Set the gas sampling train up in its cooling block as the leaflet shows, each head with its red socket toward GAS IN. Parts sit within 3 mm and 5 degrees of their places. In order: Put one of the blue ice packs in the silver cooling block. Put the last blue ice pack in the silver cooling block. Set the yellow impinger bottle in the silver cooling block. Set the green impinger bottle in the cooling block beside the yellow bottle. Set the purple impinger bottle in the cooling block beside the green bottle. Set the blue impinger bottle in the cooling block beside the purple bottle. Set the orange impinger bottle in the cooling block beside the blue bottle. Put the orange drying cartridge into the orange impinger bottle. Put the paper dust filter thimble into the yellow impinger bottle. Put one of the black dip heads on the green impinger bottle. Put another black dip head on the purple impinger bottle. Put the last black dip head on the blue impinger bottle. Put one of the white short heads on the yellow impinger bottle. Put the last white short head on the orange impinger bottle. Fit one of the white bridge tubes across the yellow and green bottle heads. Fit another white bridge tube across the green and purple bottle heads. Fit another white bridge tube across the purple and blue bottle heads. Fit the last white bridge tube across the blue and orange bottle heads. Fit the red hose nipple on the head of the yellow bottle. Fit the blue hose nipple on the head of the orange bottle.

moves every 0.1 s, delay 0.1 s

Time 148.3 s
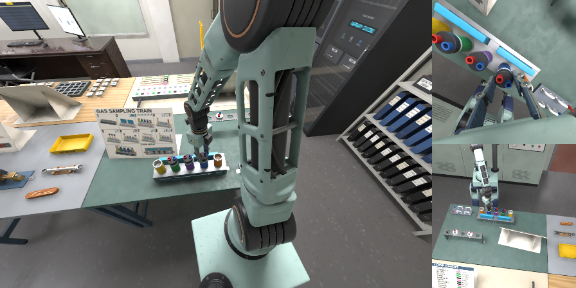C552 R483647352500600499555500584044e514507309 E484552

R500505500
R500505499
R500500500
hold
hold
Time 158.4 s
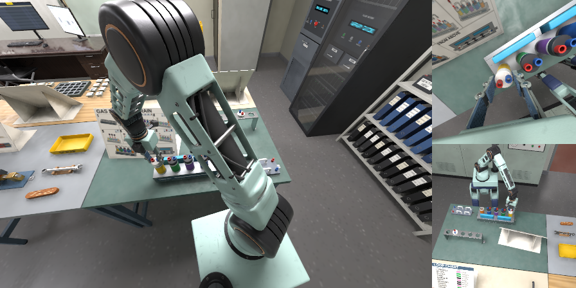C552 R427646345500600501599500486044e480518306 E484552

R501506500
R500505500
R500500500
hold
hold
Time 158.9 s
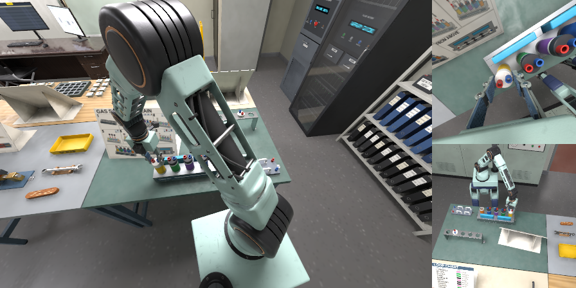C552 R427647345500600501599500486044e480518306 E484552

hold
hold
hold
R501500500500500500512
hold
hold
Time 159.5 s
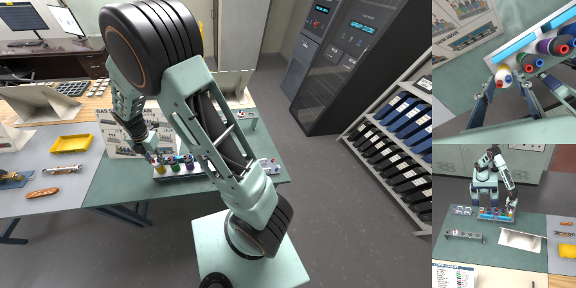C552 R427647345500600501599500486056e480518306 E484552

hold
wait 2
R500490500
R500479501500500500503
R503468503
R509465508
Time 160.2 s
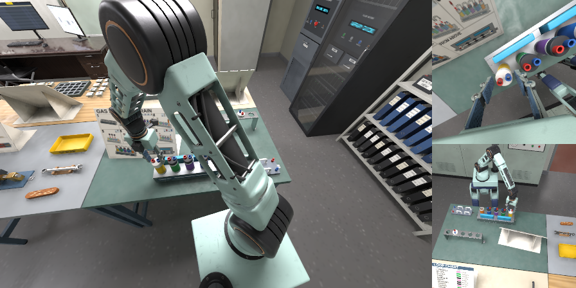C552 R428639345500600501599500486059e484515304 E484552

R522475518
R534489527499499500500
R540497532
R541500533500499500500
R542500534
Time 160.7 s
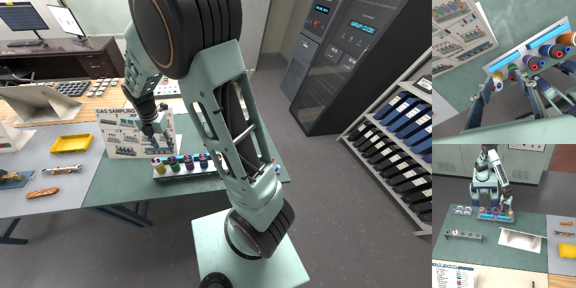C552 R443632358499600500599501487059e494511306 E484552

R542500533
R542500533500499499500
R542500533
R542499534500499500500
R542500534500499500500
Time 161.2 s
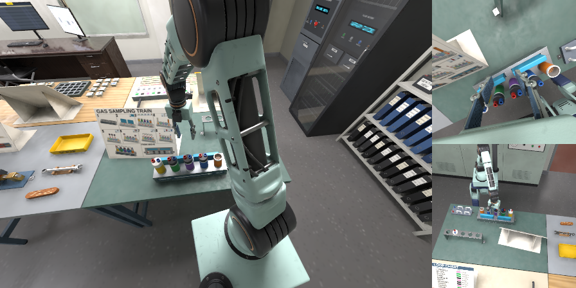C552 R468631378499600500599501489059e502512314 E484552

R542500534
R541500532500499500500
R541500533
R541500533501499500500
R541500533501499499500
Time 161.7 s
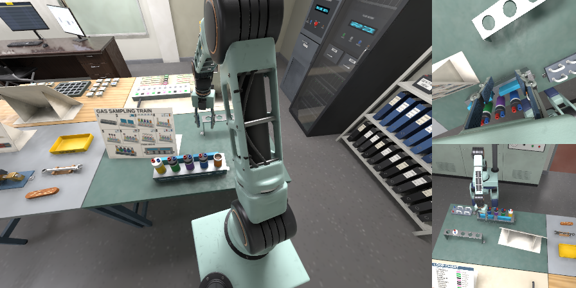C552 R489631395499600499600501491059e509517324 E484552

R541500533500499499500
R542500534500499500500
R542500534501499500500
R542500533501499500500
R542500533
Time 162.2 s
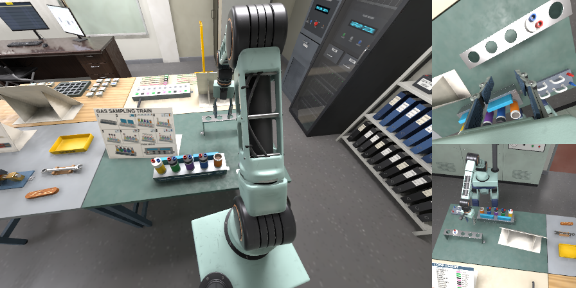C552 R512631413499600499600501493059e518525335 E484552

R542500533
R541501533501499500500
R539503532
R535507528
R523514518
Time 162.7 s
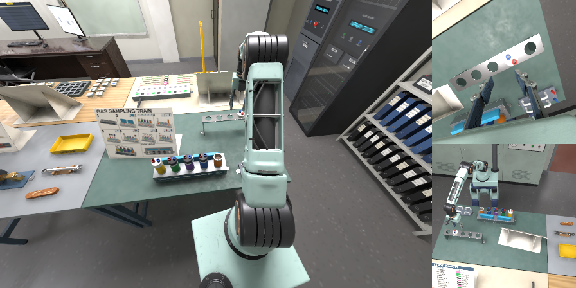C552 R534632431499600499600501494059e528541348 E484552

R511517509
R502511503501499499500
R500504501
hold
hold
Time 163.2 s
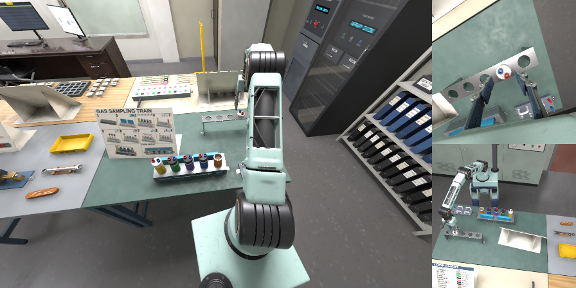C552 R539637435500600500600500495059e530545350 E484552

hold
R499507500
R499514501
R499520502
R499522501
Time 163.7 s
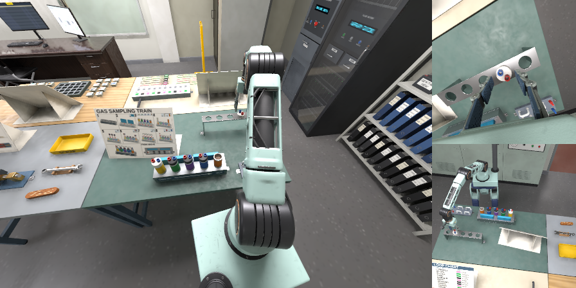C552 R539643435500600500600500495059e530548352 E484552

R500519500
R500513500
R500507499
hold
R500500500
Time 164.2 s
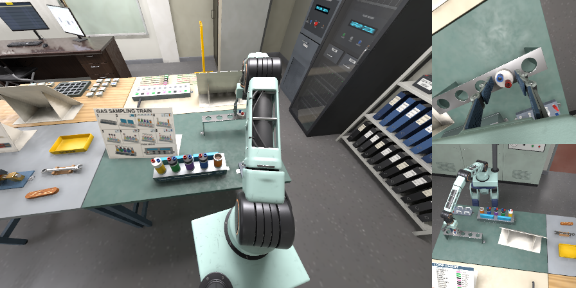C552 R538649435500600500600500495059e530550353 E484552

R500500500500500500470
hold
hold
hold
hold
hold
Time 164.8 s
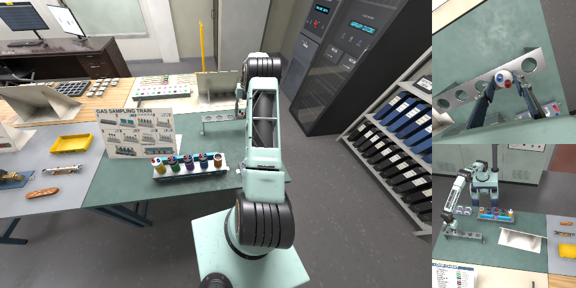C552 R538649435500600500600500495044e530550353 E484552

hold
hold
R500492500
R500483500500501500500
R498473497500505500500
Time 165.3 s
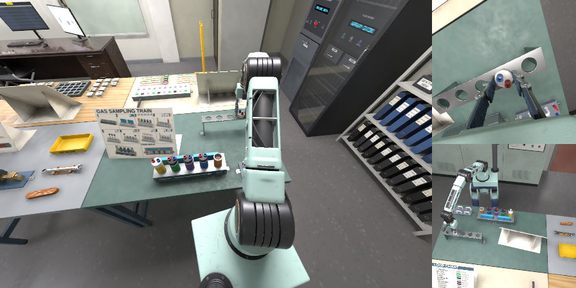C552 R538647435500600500600500495044e530548352 E484552

R495470491500510500500
R489477477500517500500
R483488462499523500500
R478494452499530499500
R475495448499536499500
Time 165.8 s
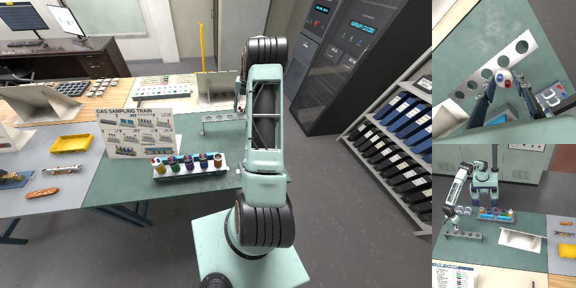C552 R533636422500600501593500464044e523530340 E484552

R475497447499539500500
R475498447498541501500
R475498446498543500500
R475497446498543500500
R474497446499543500500
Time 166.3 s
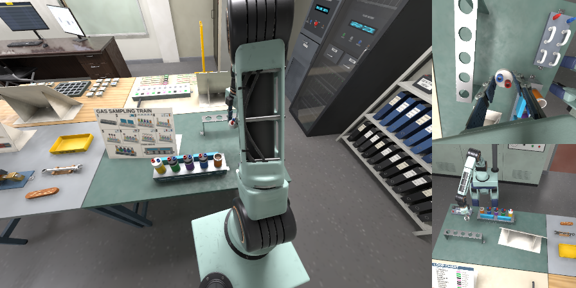C552 R519635393500600501542501409044e511513319 E484552

R475497446499542500500
R475498446499539500500
R475499448499536500500
R478502454499530500500
R482506461498523500500
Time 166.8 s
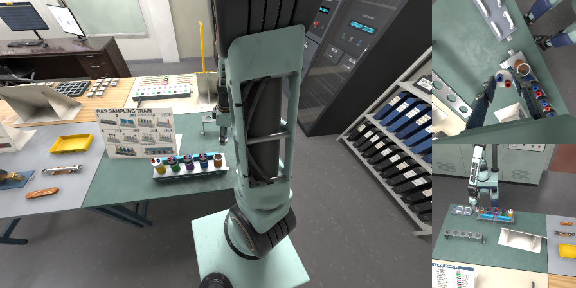C552 R504634362500600501466501406044e509504298 E484552

R489512476498513500500
R495515489499506500500
R498510498
R500503500500501500500
hold
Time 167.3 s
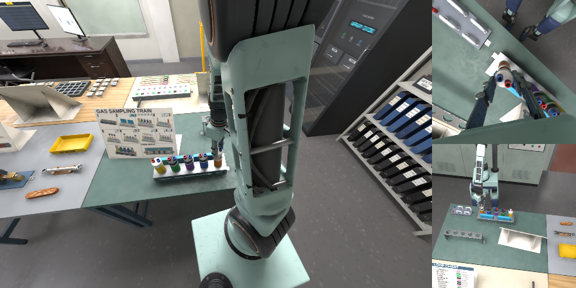C552 R501640355500600500453500412044e507504297 E484552

hold
hold
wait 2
R500501500
R500503499
R500505499
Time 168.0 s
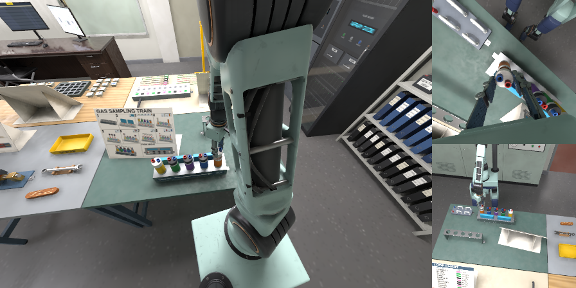C552 R501640355500600500453500412044e506504297 E484552

R499505499501500499500
R500505499
R500505499
R500506500
R500505501
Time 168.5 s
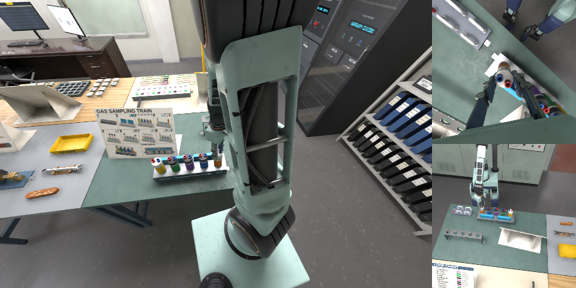C552 R501643355501600501453501412044e505505299 E484552

R500505500
R500505500
R500505500
R500505500
R500506500
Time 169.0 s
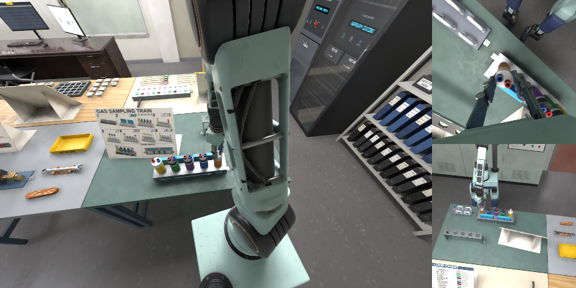C552 R501646355501600501453501412044e503506302 E484552

R500506500
R500505500
R500500500
hold
hold
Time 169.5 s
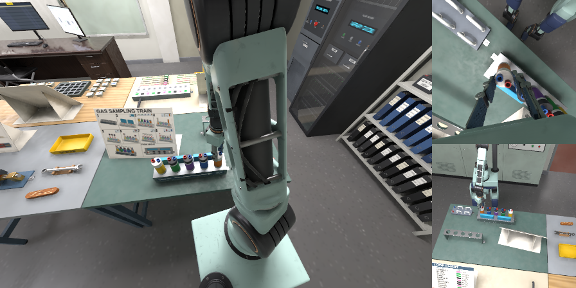C552 R501647355501600501453501412044e503507302 E484552

hold
hold
hold
R500500500500500500513
hold
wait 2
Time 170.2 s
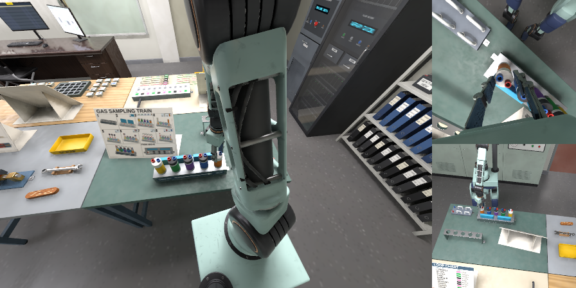C552 R501647355501600501453501412057e503507302 E484552

hold
hold
R500491500
R500481500
R502471500500498500500
R507468501500496500479
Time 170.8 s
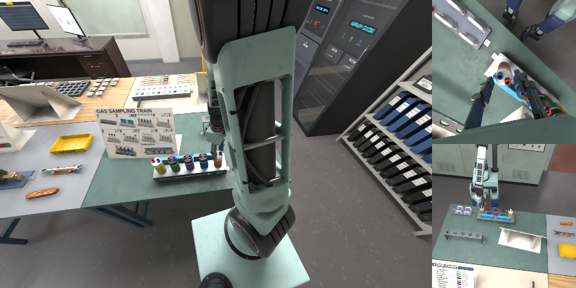C552 R501642355501600501454501411057e507504296 E484552

R518480504500493500500
R530497505499490500500
R538511506499487500500
R541517507499484500500
R541520506500483500500
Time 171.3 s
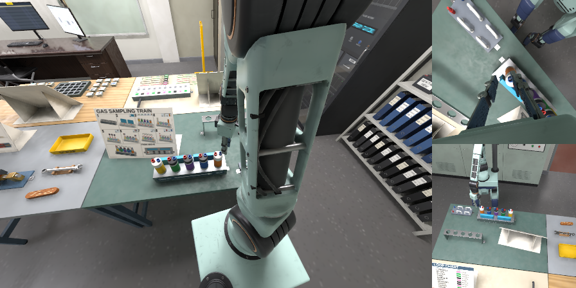C552 R518638357500600500474500403036e512504299 E484552

R539522506500483500500
R538524505500483500500
R537527506500483499500
R534532506500484499500
R528535504500487500500
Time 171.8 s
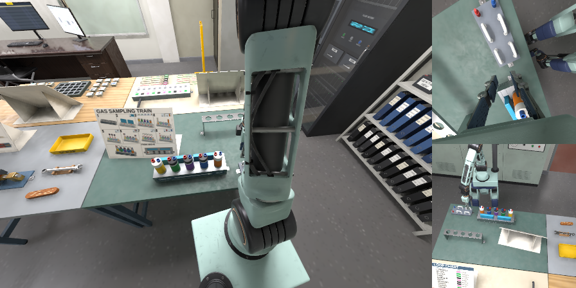C552 R538653361500600499506499400036e519511316 E484552

R517530502501492500500
R507520501501496500500
R501510500
R500503500
hold
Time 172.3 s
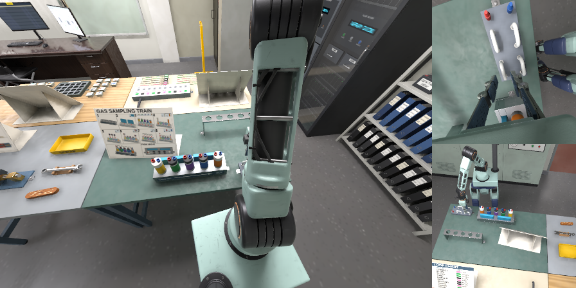C552 R543663361499600499514499401036e523516325 E484552

hold
hold
R501506500
R502512500
R502517500500499499500
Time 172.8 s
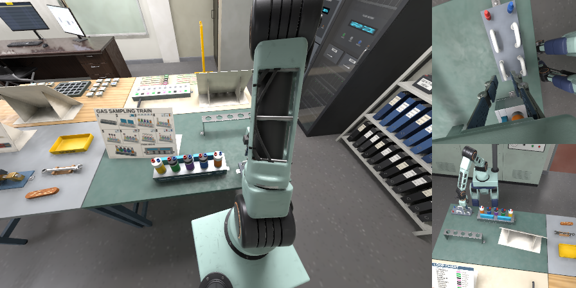C552 R543665361500600499514499401036e524518327 E484552

R501518501
R499516500
R500511500
R500505500
hold
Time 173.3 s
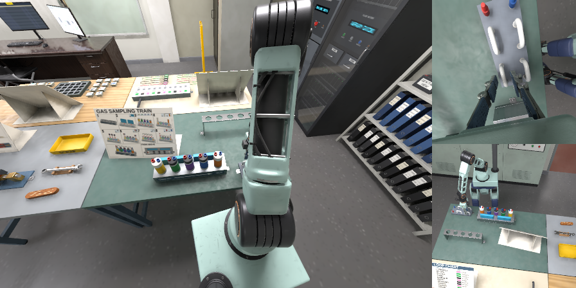C552 R543673361501600499515499401036e526522332 E484552

hold
R500500499501500500464
hold
hold
hold
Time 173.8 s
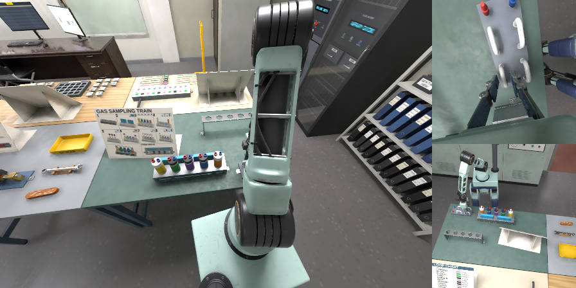C552 R543673361501600500515500401020e527522332 E484552

hold
hold
hold
hold
hold
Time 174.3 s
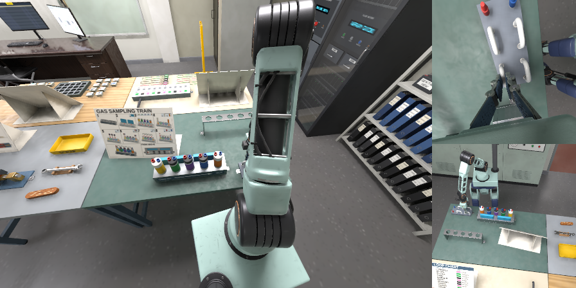C552 R543673361501600500515500401009e527522332 E484552

hold
R500492500
R500481501
R497467501
R493458503499500500500
R483455506
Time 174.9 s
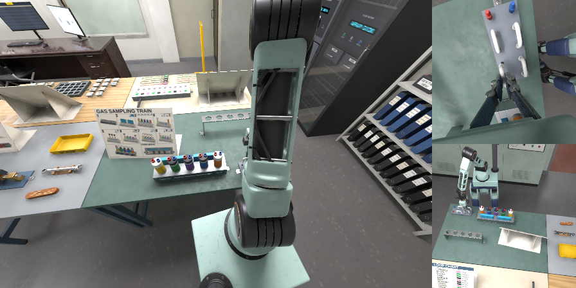C552 R542659362500600501515501401009e522514322 E484552

R473457510
R465462511
R459466510
R455469507
R453473504
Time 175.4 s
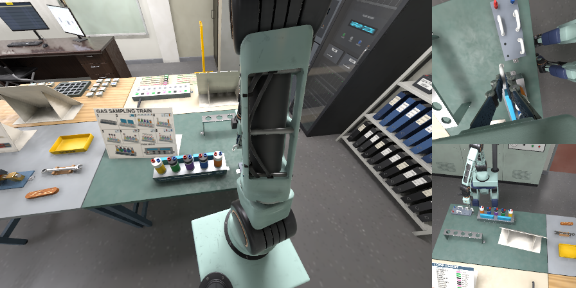C552 R523639367501600500515500401009e513506306 E484552

R451476501
R450480497
R448483494
R448486491
R448488489
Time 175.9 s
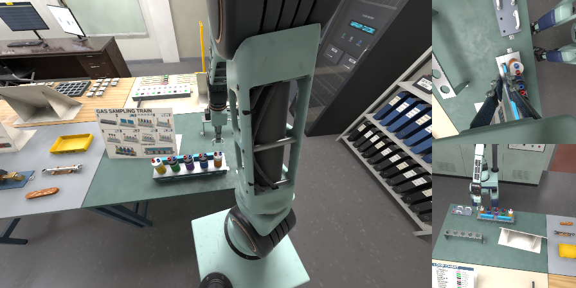C552 R492627364501600500514500401009e508504297 E484552

R448490487
R448493485
R448495484
R449496483
R449496483
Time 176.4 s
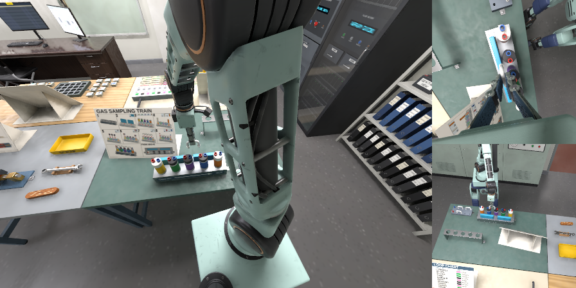C552 R463624355501600500514500401009e501504293 E484552

R448496483
R449497483
R452500484
R457504485
R471511490
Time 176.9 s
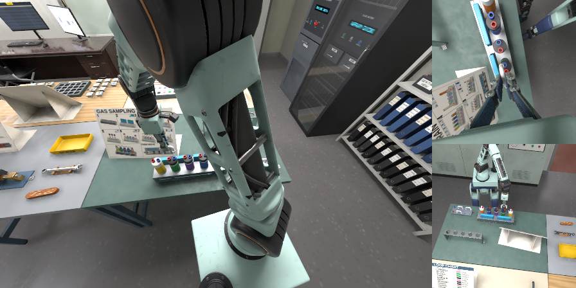C552 R438624346501600500515500401009e491508293 E484552

R487516496500501501500
R497511499
R500504500
R500500500
hold
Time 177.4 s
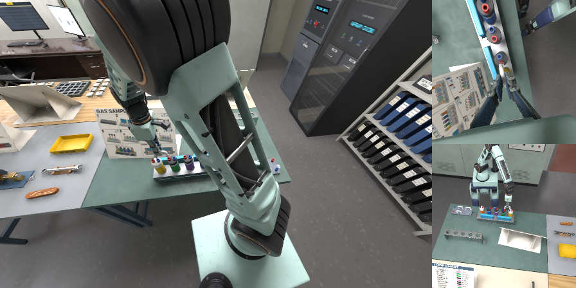C552 R436628346500600500514500401009e487509294 E484552

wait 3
R500501500
R501503500500499500500
R501505500
R501506500
R500506500
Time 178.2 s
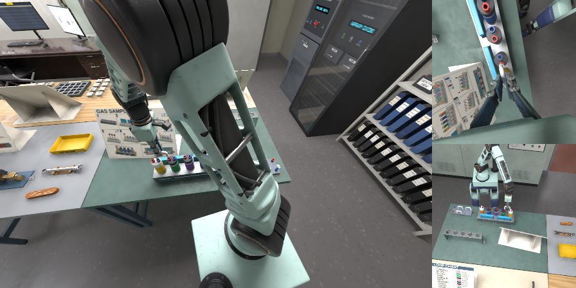C552 R436630346500600500515500401009e487510294 E484552

R500506500
R500506500
R501505500
R501505500
R500506500
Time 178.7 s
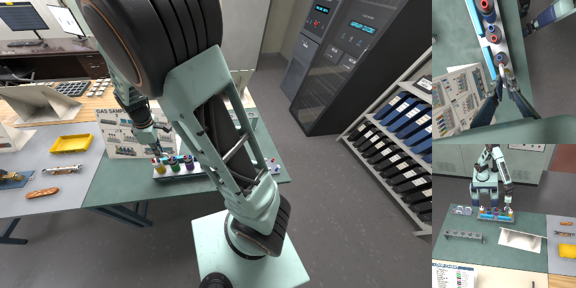C552 R436633346500600500514500401009e485511295 E484552

R500506500
R500506500
R500500500
hold
hold
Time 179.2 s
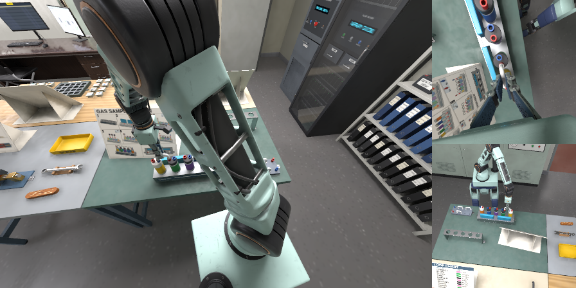C552 R436634346500600500514500401009e485511295 E484552

hold
hold
hold
R500500500500500500514
hold
hold
